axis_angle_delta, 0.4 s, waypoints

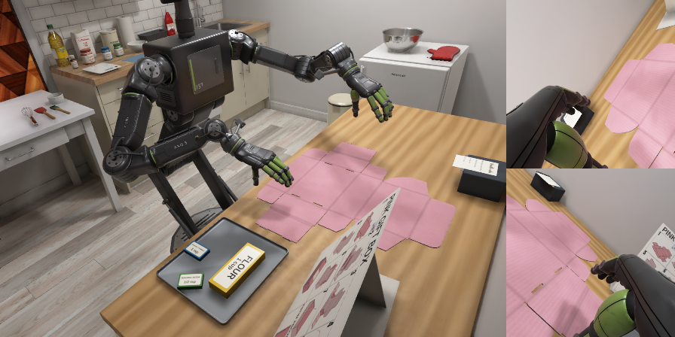R 524 -185 935, 32 8 -94, 92 23 33, 96, tips 15 -12 123, 21 106 124, 4 106 125, -13 107 122, -28 104 102. L 663 154 1042, 27 7 -96, -90 38 -23, 96, tips 15 12 123, 21 -106 124, 4 -106 125, -13 -107 122, -28 -104 102. Base. Camera 1023 -828 1519, -56 62 -55, 78 63 -7

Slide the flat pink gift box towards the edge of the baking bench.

right position: 0.0 0.0 0.0; thumb: 0.0 0.0 0.0; index: 0.0 0.0 0.0; middle: 0.0 0.0 0.0; ring: 0.0 0.0 0.0; little: 0.0 0.0 0.0
left position: -4.7 5.3 -10.9; rotation: -0.20 0.68 0.71 28.6; thumb: 0.0 0.0 0.0; index: 0.0 0.0 0.0; middle: 0.0 0.0 0.0; ring: 0.0 0.0 0.0; little: 0.0 0.0 0.0
base: 0.0 0.0 0.0
